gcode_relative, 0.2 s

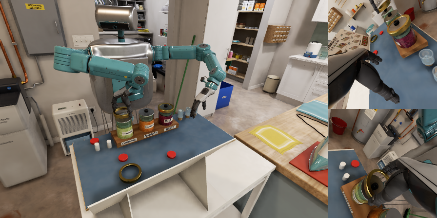R 405 -133 1077, 1 0 -100, -90 -44 -1, 82, tips 15 -1 125, 21 96 126, 4 97 125. L 503 261 1024, 0 -1 -100, -27 96 -1, 96, tips 15 13 123, 21 -106 124, 4 -107 125. Base. Camera 1086 -331 1480, -74 46 -49, 51 86 4

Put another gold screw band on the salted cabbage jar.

T1 G91 G1 X0.7 Y0.2 Z-3.5 A0.0 B0.0 C0.0 S67.5
